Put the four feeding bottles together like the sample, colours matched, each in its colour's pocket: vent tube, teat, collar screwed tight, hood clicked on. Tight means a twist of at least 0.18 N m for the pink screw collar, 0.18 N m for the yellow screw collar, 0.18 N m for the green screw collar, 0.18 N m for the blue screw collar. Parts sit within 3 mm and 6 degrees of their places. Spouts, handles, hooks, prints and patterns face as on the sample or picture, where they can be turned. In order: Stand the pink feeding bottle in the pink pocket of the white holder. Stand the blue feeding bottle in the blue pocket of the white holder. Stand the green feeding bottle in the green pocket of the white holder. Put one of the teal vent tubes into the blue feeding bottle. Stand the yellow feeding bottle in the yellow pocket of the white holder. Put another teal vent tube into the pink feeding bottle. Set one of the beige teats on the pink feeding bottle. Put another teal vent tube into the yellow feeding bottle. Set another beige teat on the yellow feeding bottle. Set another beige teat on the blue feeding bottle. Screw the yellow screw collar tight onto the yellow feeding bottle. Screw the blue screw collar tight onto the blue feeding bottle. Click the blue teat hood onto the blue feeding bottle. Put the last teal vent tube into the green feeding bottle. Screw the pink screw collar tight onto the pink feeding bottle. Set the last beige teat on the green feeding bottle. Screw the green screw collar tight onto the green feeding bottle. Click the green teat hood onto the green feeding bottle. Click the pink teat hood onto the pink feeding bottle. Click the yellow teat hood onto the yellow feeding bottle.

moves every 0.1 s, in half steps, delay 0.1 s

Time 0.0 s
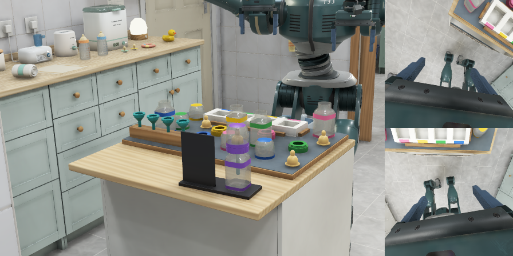C517 R560575769499600501407499536110e501531813 L634585723500600500407500536110e708541728

hold
B505500496
B517499484
B533497469
B546495456
B554493449
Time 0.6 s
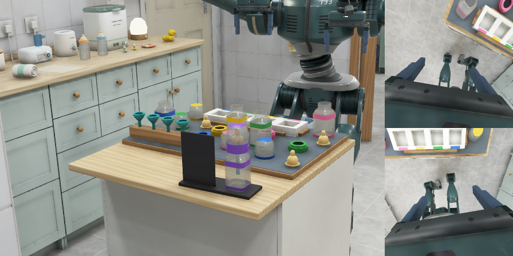C517 R547575763499600501411499545110e495531812 L617585710500600500411500545110e694541711

B556493448
B551494452
B541496461
B526498475
hold
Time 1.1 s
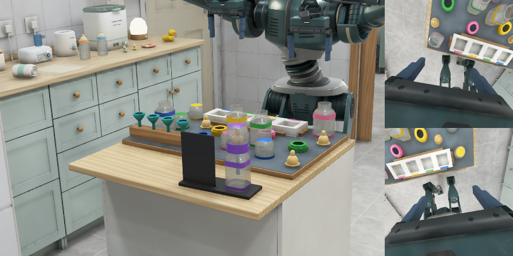C517 R528575755500600501418499557110e482531812 L590585693501600500418500557110e663541681

hold
B500500500
B503501499
B505502499
B505503500
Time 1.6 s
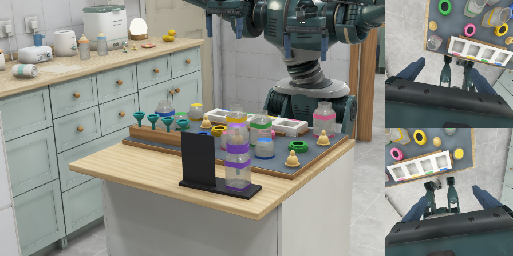C517 R528575755500600501418499558110e481531811 L589585692500600500418500557110e662541680

B506504500
B506504500
hold
hold
hold
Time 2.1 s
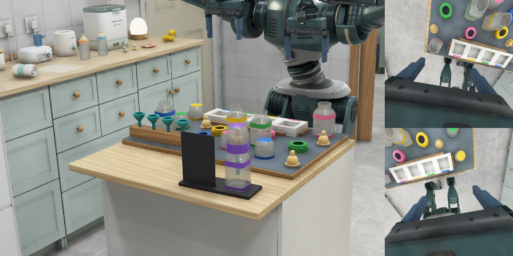C517 R528575752499600501418499557110e481531809 L589585690500600500418500557110e662541677

hold
hold
hold
hold
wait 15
L512524493500508500460
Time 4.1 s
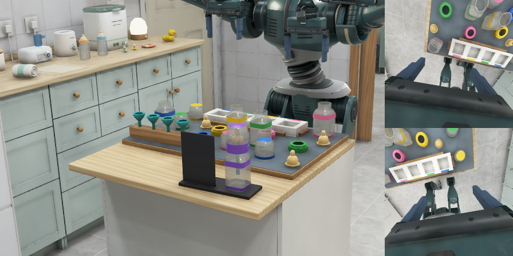C517 R528575752499600501418499558110e481531809 L589585690500600500418500557110e662541677

L524548483500516500500
L536570476500522500500
L541582471500526500500
L544586470500528500500
L541582471500526500500
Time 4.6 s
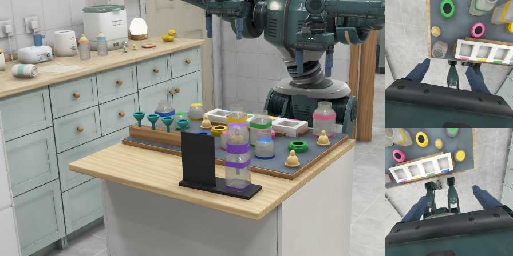C517 R528575752499600501418499557110e481531809 L599603684501600500431500573074e673552678

L529568481500518500500e535522510
L516552490500512500500
L504528495
hold
L500500500
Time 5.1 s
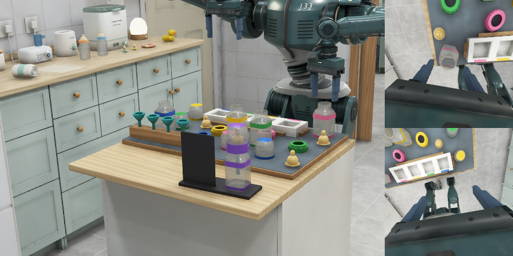C517 R528575753499600501418499558110e481532809 L603615681501600500439500579070e677556680

hold
R497502496500500500460 L500502500
R479512483 L500520500
R459526466500502500500 L500540500500502500500
R440538450 L499548502
R430544439500504500500e492526485 L499546502
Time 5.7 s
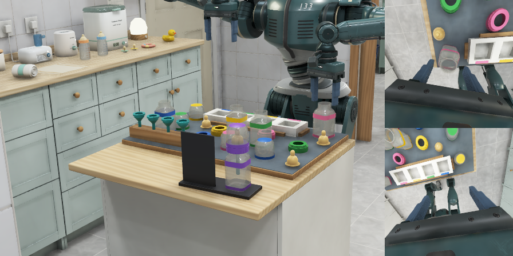C517 R520580746500600501419499558081e480536807 L603621681501600500440500580070e677558679

R424548436e494522479 L500544500
R424546436499502502500 L500544500
R425546435497504501500 L500538500
R425548435 L500530500
R424548436 L500518500
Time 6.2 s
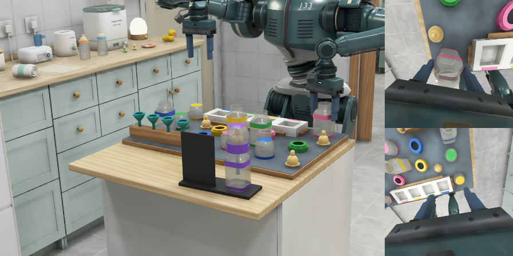C517 R500592729500600501421499561070e479542800 L603632681501600500440500580070e676562679

R424548436499502502500 L500510500500500500481
R425546435499504502500e510518452 L498504499
R427548435500504500500e515518447
R430552439498504499500 L500500500
R438558445
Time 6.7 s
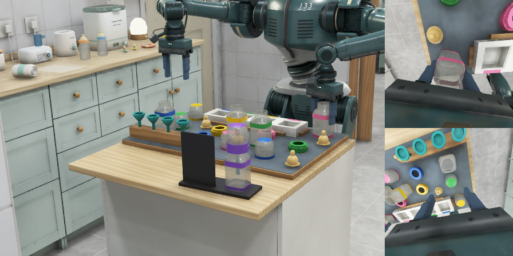C517 R482604715500600502422499563070e482549787 L603633681501600500440501580055e675562679

R458556462497502501500
R481550480 L500496500
R493530492 L496476503500494500500
R499510497499500502500 L490454506500490500500
L470448521500486500500
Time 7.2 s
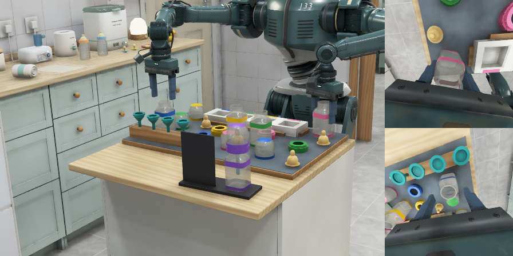C517 R474616708500600501423499564070e483554781 L602630681501600500437500578055e675561679

L447452536500482500500
L430462548500478500500e422478477
L426472551500478500500e417480479
R500498500 L426482551502478501500e414486485
L432492549502480501500
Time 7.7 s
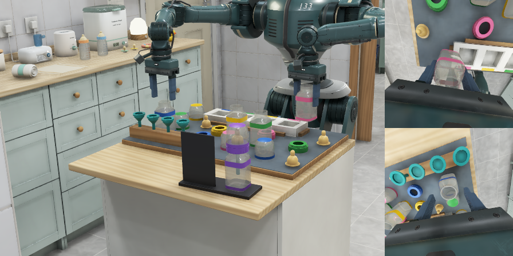C517 R474615708499600501423499564070e483554782 L584619693501600500423500564055e656556674

L453512533500486500500
L476526517500492500500
L493524505
R500500500
hold
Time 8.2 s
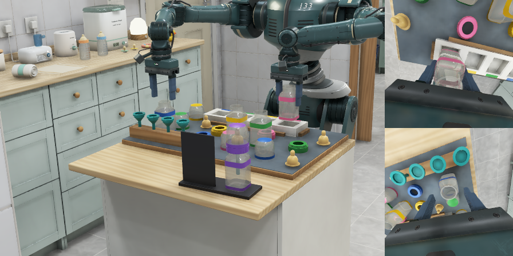C517 R474615708499600501423499564070e483554782 L578623698501600500419500558055e647558673

hold
R500520500 L500506500499498502500
R499540502 L501516498
R499548502 L501526498
R500546500 L500532500
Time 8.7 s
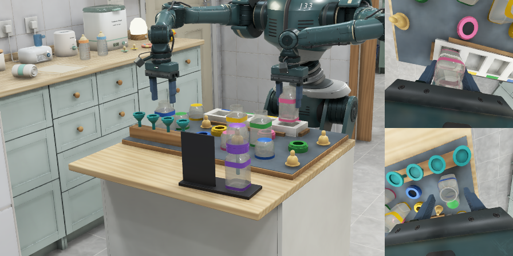C517 R474622708500600501423499564070e483557781 L578626698500600500418500558055e647559673

R500546500 L500530500
R500546500 L500526500
R500538500 L500516500
R500530500 L500510500500500500513
R500518500
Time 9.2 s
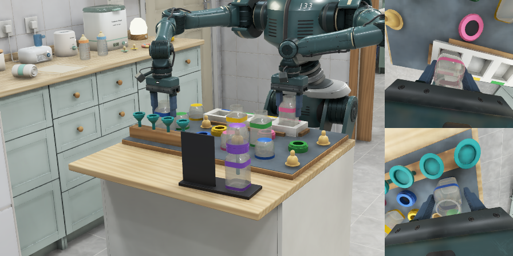C517 R474633708499600501423499564070e484562780 L578632698500600500418500558058e647562673

R500510500
R500504500
hold
R500500500500500500481
hold
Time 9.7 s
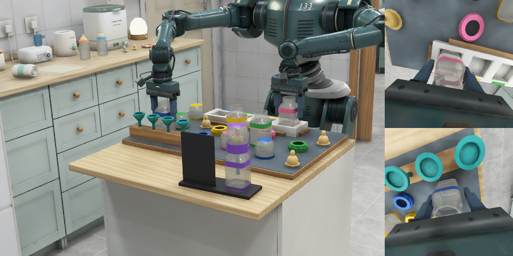C517 R474634708499600501423499563069e484563780 L578632698500600500418500558068e647562673

hold
hold
L500496500
L500474500
L500446500
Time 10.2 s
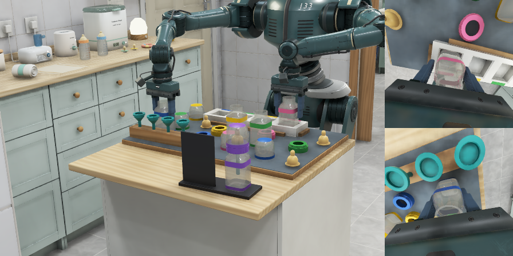C517 R474634708499600501423499564055e484563780 L578631698500600500418500558068e647561673

L497422496
R500496500 L494414490e503452504
R500472500 L476426468500502500500
R502444501 L455446447
R509420504500498500500 L442470432501502498500
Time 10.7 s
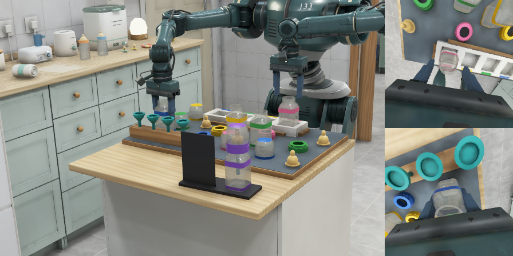C517 R474630708499600501423499564055e483561781 L574612693500600500419500558068e645552673

R519410511e494450517 L438486423
R542424527500496500500e490450531 L438494423500502500500
R567450541e486464542 L438496423
R581480553 L439504424
R585500555501498498500 L443512430497502501500
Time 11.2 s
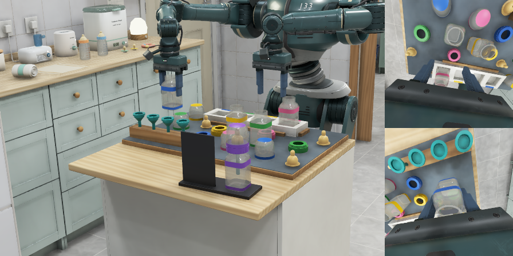C517 R485612715499600500421499562055e480551790 L558608673500600501419500559068e631552675

R586512556503496499500 L461528452
R588514556 L483538476
R588514556501498498500 L495528491
R588514556501496498500
R585520555
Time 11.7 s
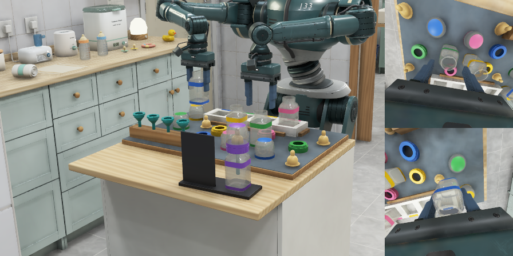C517 R511615731499600501420499559055e478551797 L551615664500600500420500560068e625556676

R576528548e502500496
R551538532501498498500e502508492
R524540514
R508528506
L500502500
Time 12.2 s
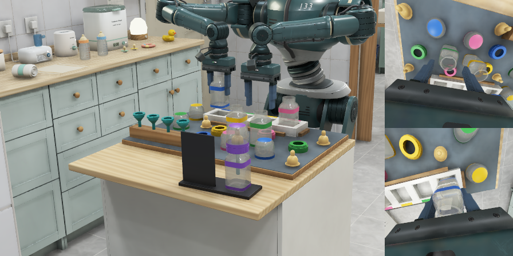C517 R522624739500600501419499558055e478553796 L551615664500600500420500560068e625556676

hold
hold
R502508496 L500522500
R502518496498498499500 L502544501
R502528496 L502552501
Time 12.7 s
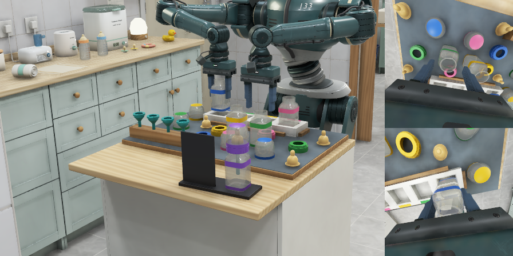C517 R523626738500600500418500558055e478554795 L552619665500600500420500560068e625558676

R500532500 L500546500
R500532500 L500544500
R500526500 L500544500
R500516500 L500538500
R500510500500500500513 L500530500
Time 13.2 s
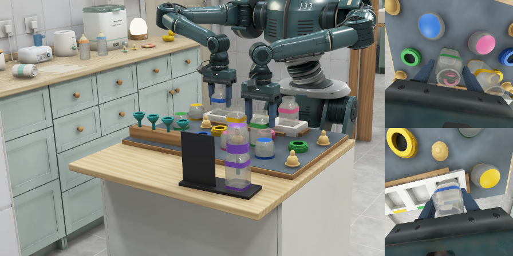C517 R523633738500600500418500557055e478558795 L552631665500600500420500560068e624564676

L500520500
L500512500
hold
hold
L501500498500500500483
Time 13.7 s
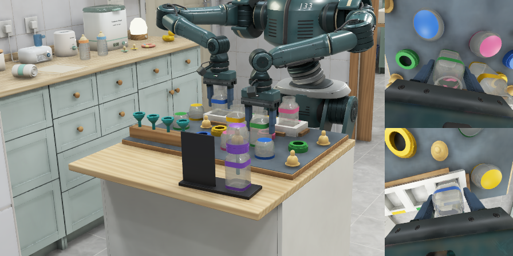C517 R523633738500600500418500557068e478558794 L552634665500600500420500560068e624565676

hold
hold
hold
R500496500
R500472500
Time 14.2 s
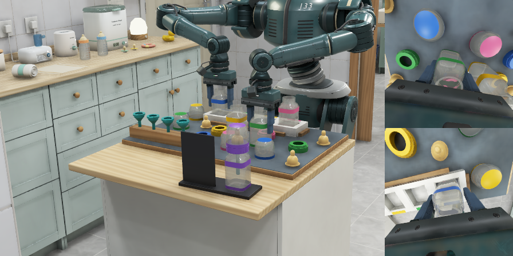C517 R523633738500600500418500557068e478558794 L552634664500600500420500560055e624565676

R500444500500500500482
R498420499499504502500
R489410495498510504500e503452512 L500494500
R463426480496514503500 L500468500
R435454464496516503500 L500436500
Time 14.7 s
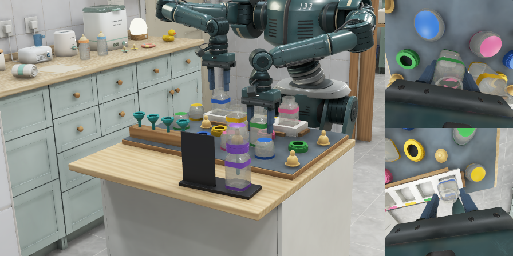C517 R517613735498600498423500564050e478549798 L552629664500600500420500560055e625564676

R417482455496518503500 L500408500
R410498452496518505500 L498394504
R407506450496518505500 L497390514e500442504
R407508450496518505500 L495400533e496442507
R408508451495518506500 L491434564501498498500
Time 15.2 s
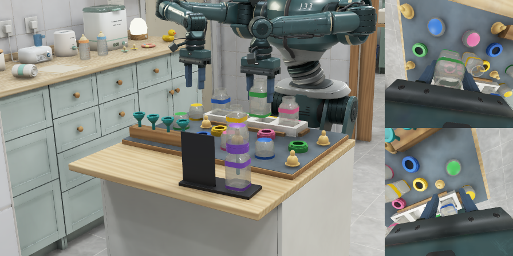C517 R493613722494600495435500576050e478550797 L551603669500600500420500560055e626551676

R408508451496518507500 L486472593
R407508450496518507500 L483502607
R407508450495518506500e511504463 L482516609
R408506451495518506500 L483522612
R408506451496518507500 L484522610502498501500
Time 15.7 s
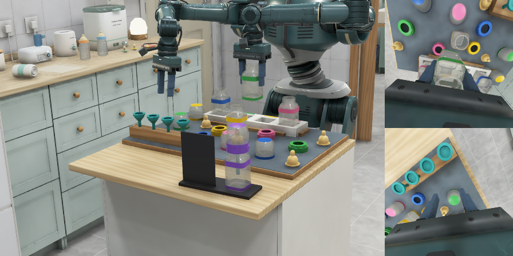C517 R468614710488599494448499586050e481552788 L546604698500600500419500559055e619548679

R412516453497518505500 L482524609
R419526456496518505500 L484530606
R446536469496512505500 L486550593
R474540485497508505500 L490568575
R492528494 L493568546
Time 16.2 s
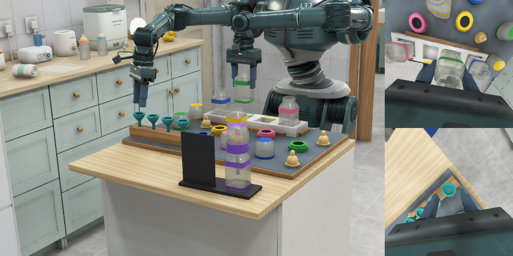C517 R454621702484598493458499591050e486558776 L542615721500600500419500558055e607553684

L497558521500498500500
L500534504
hold
hold
hold
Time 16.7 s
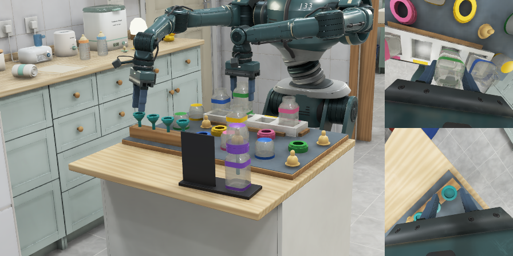C517 R453622702483598493459499591050e486559776 L542623723500600500418500558055e605557685

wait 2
R500506500 L498506499
R500512500 L497516501
R500518500 L497524501
R500520500 L500526500
R502518501 L500526500
R500512500500500500485 L500522500
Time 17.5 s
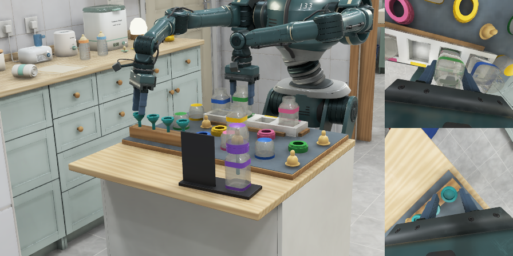C517 R453626702483598493459499591050e486561776 L542628723500600500418500558055e604560685

L500516500
R500500500 L500510500500502500512
hold
L500500500500500500500
L500500500
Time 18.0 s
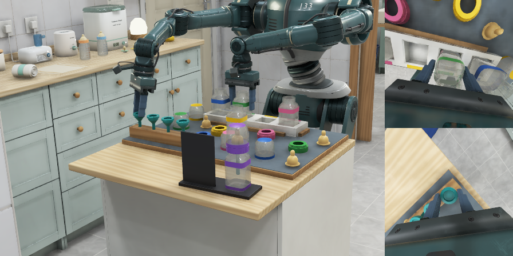C517 R453627702483598493459499591040e486561776 L542631723500600500419500559067e604561685

R500496500 L500496500
R500470500 L500474500
R502440501500498500500 L500448500
R507414504500494500500 L500424496500500500503
R516406508500488500500 L499414488
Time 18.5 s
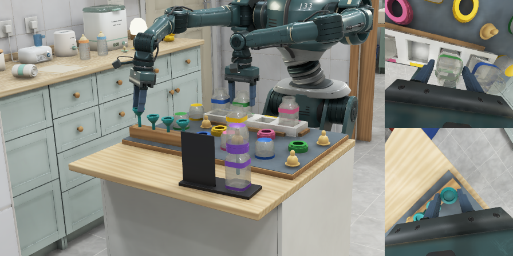C517 R454619702483598493458499591040e486556777 L542624723500600500419500558067e605556685

R543420521500484500500 L493426463500498500500e515456496
R569442536500482500500 L488448434
R585462546503482499500e479466561 L482470413500498500500
R592474549503482499500 L481486406500498500500
R593480550501482498500 L481494402
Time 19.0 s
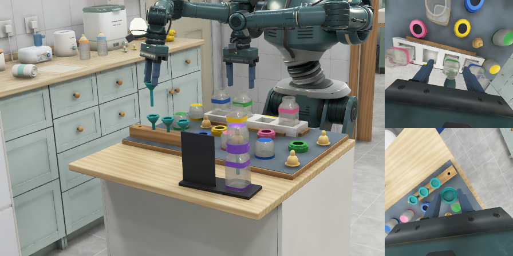C517 R472601711484598490443499582040e481546791 L538609706500600500418500557070e610550683

R593480552501482498500 L481498402500498500500
R593480552501482498500 L481504406500496500500
R595480551503484499500 L483514416
R595480551503484499500e499480524 L490528444
R595480551501482498500 L495536473497500501500
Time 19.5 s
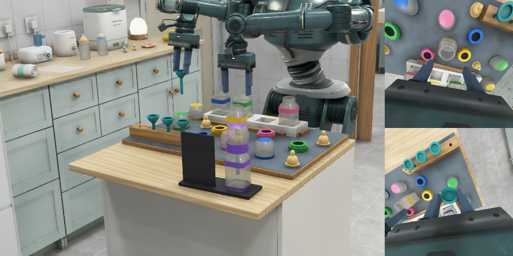C517 R497596725486598488431499572040e479542801 L534612683501600501417500555070e609554683

R595480551501482498500 L499524493
R593484550501482498500 L498508499
R589500546501482498500
R580522541501484498500 L500500500
R549560526501490498500e499512488
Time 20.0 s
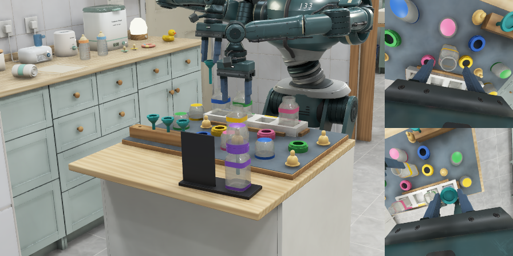C517 R518593736488598486421499561040e479540802 L534615682500600500417500555070e609555682

R518586509500494500500
R502584501
R500562500
R500532500
hold
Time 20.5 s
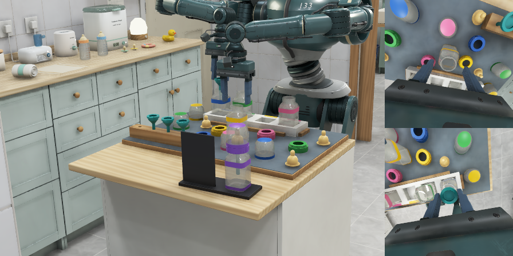C517 R523611738489598486418499558040e478546800 L534615682500600500417500555070e609555682

hold
hold
hold
L500522500
L500542500
L500550500
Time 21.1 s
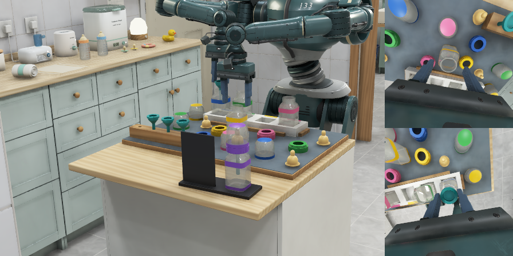C517 R523612738489598486418499558040e478546800 L534619682500600500417500555070e609558682

L500546500
L499546502
R500502500 L500544500
R501510498 L500538500
R500520496501500498500 L500530500
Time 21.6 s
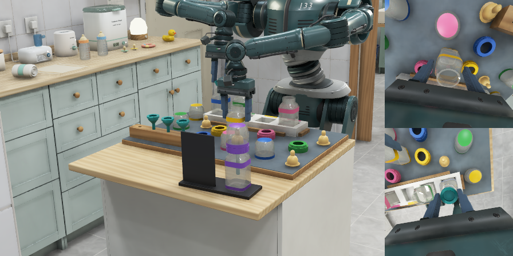C517 R523613738489598486418499558040e478547800 L534632682500600500417500555070e608564683

R500522496 L500518500
R501520498 L500510500500500500481
R500516500
R500510500500500500510
hold
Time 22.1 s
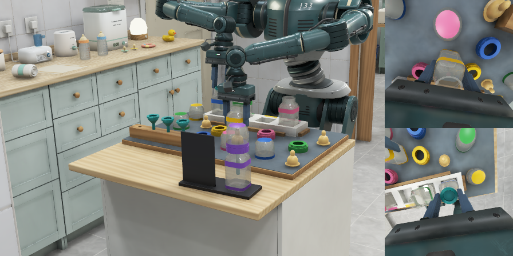C517 R523617738490599486418499558045e478549799 L534634682500600500417500555055e608565683

hold
hold
R500496500 L499494502
R497472496 L504470506
R492450485497500501500 L514446513
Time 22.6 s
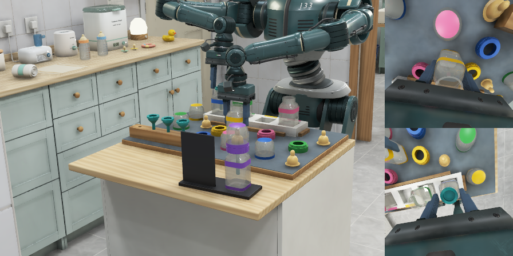C517 R522615737490599486418499558050e478548799 L535631683500600500417500555055e608564683

R478456454e508476488 L536440535500502500500
R464478424497500501500e510488469 L558450559
R454496408496500503500e512502457 L569464574501502498500
R451508405e517506448 L574474581501502498500
R451512405 L575484583503502499500e545478486
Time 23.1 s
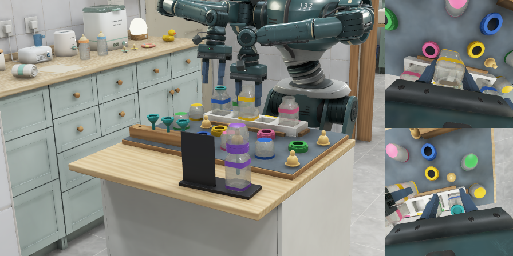C517 R511610716488598484419500558050e481546791 L551619700500600499418500557055e620556677

R451512405496500503500 L571494577503502499500
R452514403 L551516554501502498500
R452516403496500503500 L526534528
R452516403496500503500 L510528512
R453516406496500503500 L503512504
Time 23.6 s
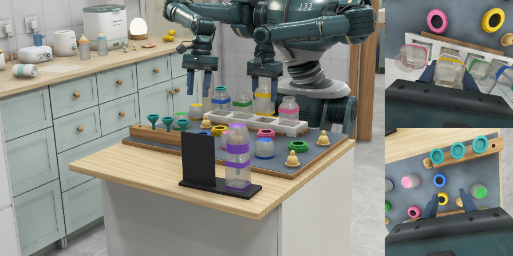C517 R499613693487598482419499558050e488551774 L560623710500600500418500558055e625556676

R454520408496500503500
R456530416496500503500
R470540443496500503500 L500500500
R487544471
R495530491
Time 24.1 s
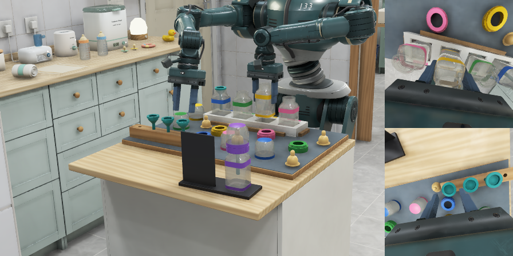C517 R490622676485597481418499558050e498559761 L560623710500600500418500558055e625556676

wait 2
R500500500
hold
L500508500
L499516502
R498506499 L499526502
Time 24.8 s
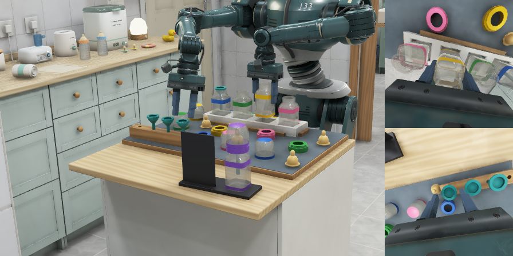C517 R490623675485597480418499558050e499560760 L560624710500600500418500558055e624557676

R496514498 L500534500
R496520498 L500534500502502501500
R498520499 L500526500
R500516500 L500516500
R500510500 L500508500
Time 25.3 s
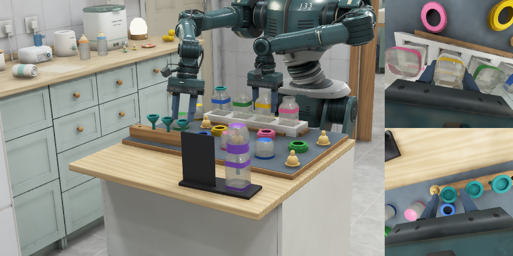C517 R490627675485597480418499558050e499562760 L560632711500600501419500559055e624561676

hold
hold
R500500500500500500486 L500500500500500500512
hold
hold
